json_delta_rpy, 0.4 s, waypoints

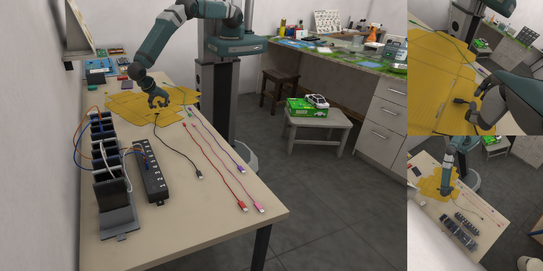R 262 -475 50, -21 -13 -97, -12 99 -10, 6, tips 18 32 107, 18 62 107, 6 44 74. Base. Camera 1353 -689 556, -79 32 -51, 38 93 0

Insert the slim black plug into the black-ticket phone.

{"arm": {"position": {"x": -8.7, "y": 4.5, "z": -22.7}, "rotation": {"roll": -14.2, "pitch": -9.6, "yaw": 8.3}, "thumb": {"thumb_x": -0.1, "thumb_y": -0.6, "thumb_z": 0.0}, "index": {"index_x": 0.0, "index_y": -0.3, "index_z": 0.0}, "middle": {"middle_x": -0.4, "middle_y": 0.3, "middle_z": 0.3}}, "base": {"forward": -0.1, "left": 0.0, "turn_left": 0.0}}
